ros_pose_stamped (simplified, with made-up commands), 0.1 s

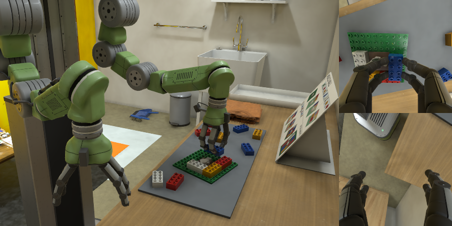R 431 -282 927, 0 0 -100, 82 57 0, 126, tips 18 -74 147, 18 74 147, -18 74 147, -18 -74 147. L 488 215 863, 0 0 -100, 14 99 0, 25, tips 19 20 145, 18 -21 146, -18 -21 146, -18 20 146. Base. Camera 880 -659 1333, -52 78 -35, 83 56 2
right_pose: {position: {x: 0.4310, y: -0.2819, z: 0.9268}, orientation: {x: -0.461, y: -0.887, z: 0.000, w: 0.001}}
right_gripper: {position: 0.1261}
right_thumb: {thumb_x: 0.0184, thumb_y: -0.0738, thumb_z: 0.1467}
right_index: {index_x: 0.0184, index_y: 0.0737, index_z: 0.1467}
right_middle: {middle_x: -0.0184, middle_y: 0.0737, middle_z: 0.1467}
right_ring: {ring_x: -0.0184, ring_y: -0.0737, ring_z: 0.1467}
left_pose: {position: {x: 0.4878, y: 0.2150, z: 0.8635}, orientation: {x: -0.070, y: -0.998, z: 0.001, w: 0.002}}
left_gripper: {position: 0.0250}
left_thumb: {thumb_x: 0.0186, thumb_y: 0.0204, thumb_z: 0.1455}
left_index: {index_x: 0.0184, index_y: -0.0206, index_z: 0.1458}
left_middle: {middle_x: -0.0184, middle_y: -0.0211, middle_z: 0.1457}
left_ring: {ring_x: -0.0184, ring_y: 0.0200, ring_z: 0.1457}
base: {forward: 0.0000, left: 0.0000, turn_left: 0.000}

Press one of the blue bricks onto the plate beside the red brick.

right_pose: {position: {x: 0.4308, y: -0.2820, z: 0.9268}, orientation: {x: -0.461, y: -0.887, z: 0.000, w: 0.001}}
left_pose: {position: {x: 0.4873, y: 0.2152, z: 0.8579}, orientation: {x: -0.065, y: -0.998, z: 0.001, w: 0.002}}
left_gripper: {position: 0.0103}
left_thumb: {thumb_x: 0.0185, thumb_y: -0.0046, thumb_z: 0.1345}
left_index: {index_x: 0.0184, index_y: 0.0151, index_z: 0.1264}
left_middle: {middle_x: -0.0184, middle_y: 0.0140, middle_z: 0.1277}
left_ring: {ring_x: -0.0184, ring_y: -0.0158, ring_z: 0.1265}
